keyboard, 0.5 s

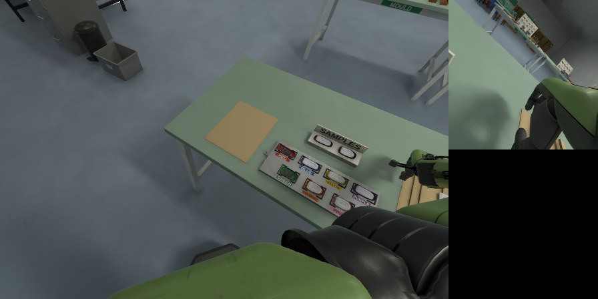R 668 644 328, 26 97 4, 61 -19 77, 22, tips 16 21 106, 17 72 107, 6 44 74, -10 40 66. Base. Camera 673, 0 84 54, 100 0 0

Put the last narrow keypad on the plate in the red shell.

> d47 f1 s47 k1 q1 j8
